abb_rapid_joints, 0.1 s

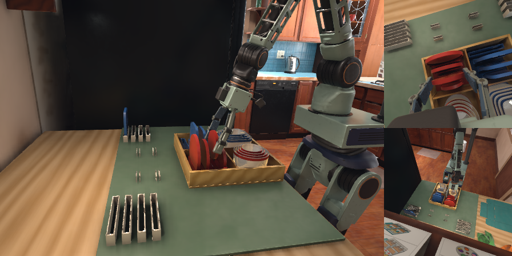R joints -8 21 5 127 -27 14 37, 497 82 119, 35 0 -94, 1 -100 1, 89. Torso joints 422. Base. Camera 718 786 408, -20 -93 -32, -98 19 4
MoveAbsJ [-8.5,21.3,4.6,126.5,-27.2,13.8,37.4], vmax, fine, tool0;
g_MoveTo 88.6;
Set_torso [422.3];
Set_base [0.0,0.0,0.0];

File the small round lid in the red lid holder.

MoveAbsJ [-10.1,23.0,2.7,126.9,-28.3,11.5,38.7], vmax, fine, tool0;
g_MoveTo 78.9;
